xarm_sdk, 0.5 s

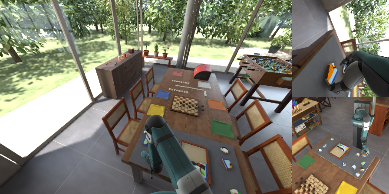R 442 214 806, 50 -19 -84, 42 90 5, 44, tips 15 6 124, 15 87 125, 6 44 74. Base. Camera 26 183 1744, 79 9 -61, 11 -99 0
arm.set_servo_cartesian([442.4, 214.2, 806.1, 176.8, 32.3, 153.2])
arm.set_gripper_position(389)
arm.move_thumb(15.3, 6.5, 124.2)
arm.move_index(15.1, 87.2, 125.3)
arm.move_middle(6.3, 43.6, 74.1)
base.move(0.0, 0.0, 0.0)

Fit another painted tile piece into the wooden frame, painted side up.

arm.set_servo_cartesian([443.5, 206.2, 808.3, 167.4, 0.9, 117.0])
arm.set_gripper_position(388)
arm.move_thumb(15.2, 6.0, 124.2)
arm.move_index(15.1, 87.9, 125.3)
arm.move_middle(6.3, 43.7, 73.6)
